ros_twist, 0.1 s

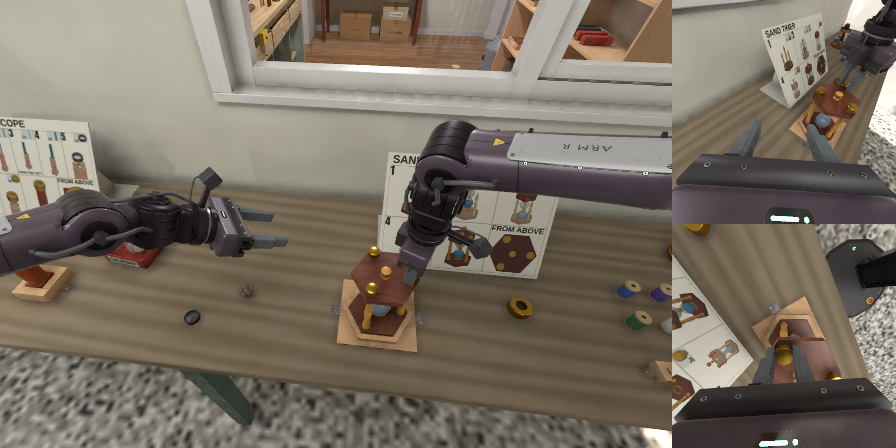R 497 -105 1006, 0 0 -100, -91 43 0, 24. L 526 174 1073, 49 -70 -53, -82 -58 1, 64. Base. Head 6 47. Camera 136 11 1523, 68 7 -73, 10 -99 0

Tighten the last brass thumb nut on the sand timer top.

right_twist: {linear: {x: 0.000, y: 0.000, z: 0.000}, angular: {x: 0.00, y: 0.01, z: -2.17}}
right_gripper: {position: 0.015}
left_twist: {linear: {x: 0.000, y: 0.000, z: 0.000}, angular: {x: 0.00, y: 0.00, z: 0.00}}
left_gripper: {position: 0.064}
cmd_vel: {linear: {x: 0.000, y: 0.000}, angular: {z: 0.00}}
head: {pan: 0.00, tilt: 0.00}
